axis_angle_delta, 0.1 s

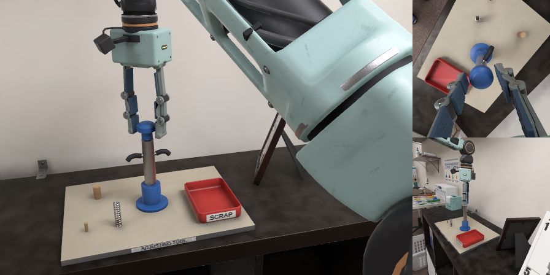R 640 125 194, 0 0 -100, 63 78 0, 49. Camera -97 190 466, 90 -22 -38, -25 -97 -1

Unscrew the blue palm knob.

position: 0.0 0.0 0.0; rotation: 0.01 0.00 -1.00 27.4
